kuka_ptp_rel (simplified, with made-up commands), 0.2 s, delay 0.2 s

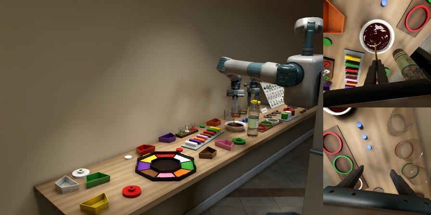R joints 49 53 -48 96 -113 98 -27, 598 -415 122, 0 0 -100, 86 -51 0, 94. L joints 95 -4 -115 77 108 -85 -161, 548 -50 160, -19 28 -94, -84 -54 1, 6. Torso joints 859. Base. Camera -574 1843 764, 69 -68 -26, -71 -71 -1

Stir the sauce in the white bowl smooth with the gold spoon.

R: PTP_REL {A1 0.04, A2 -0.11, A3 -0.05, A4 -0.03, A5 -0.07, A6 0.05, A7 0.06}
L: PTP_REL {A1 1.41, A2 0.17, A3 0.56, A4 0.62, A5 1.14, A6 -0.62, A7 0.12}
L: GRIP(0.0)
